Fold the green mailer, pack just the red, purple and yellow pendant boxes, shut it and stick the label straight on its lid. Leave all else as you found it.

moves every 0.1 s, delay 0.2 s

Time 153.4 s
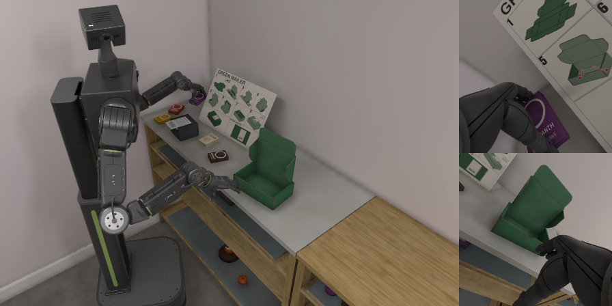C536 R497736510516598507589483542080t513490603i518589604m503590606r490590602l476588586e409714455 L455735701511597519445522420081t513511603i517412604m503413606r489414602l477418589e374722638

L515489452505511495500
L524490451504518495500t498485503m501505500r501504501
L527491450504521495500
L528491450504522495500
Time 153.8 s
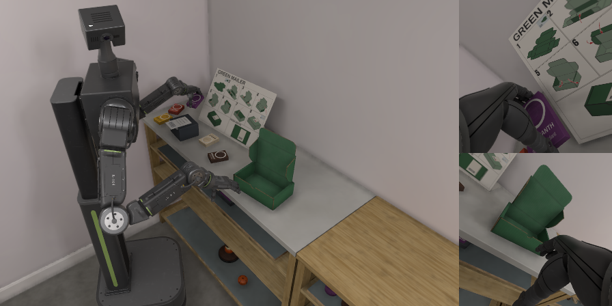C536 R497736509516598508589483542080t513490603i518589604m503590606r490590602l476588586e409714455 L456730687517595526448531421081t513511603i517412604m503413606r489414602l477418589e372724629

L528491449504522495500
L528490450504522495500
L527491451504522495500
L523492459503519496500
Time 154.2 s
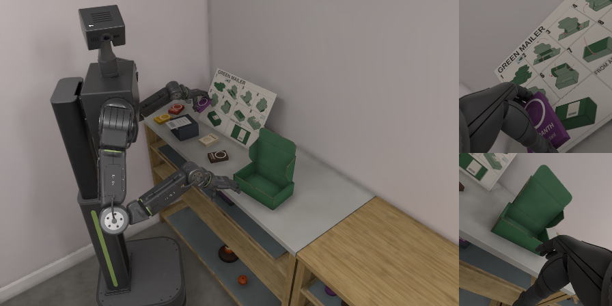C536 R497736509516598508589483542080t513490603i518589604m503590606r490590602l476588586e409714455 L466727669529592525432538438081t512511603i518412605m504413605r490414602l477418589e370725627

L517495469502515497500
L510497482501509498500
hold
L501499498
